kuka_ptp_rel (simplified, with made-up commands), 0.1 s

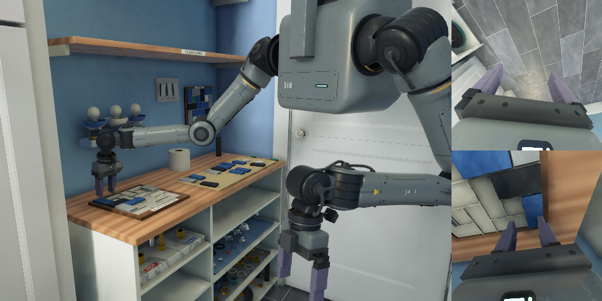R joints 29 24 24 54 -21 -82 48, 544 -594 49, 8 -13 -99, 86 52 0, 45. L joints -28 16 -16 131 12 -95 9, 268 218 55, 9 5 -99, 2 100 5, 94. Torso joints 535. Base. Camera 677 685 465, -45 -87 -21, -89 46 0

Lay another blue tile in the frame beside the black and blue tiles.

R: PTP_REL {A1 -2.89, A2 -1.11, A3 3.42, A4 4.46, A5 -1.55, A6 -1.74, A7 -0.69}
L: PTP_REL {A1 0.08, A2 -0.03, A3 0.00, A4 -0.03, A5 0.00, A6 -0.02, A7 -0.02}
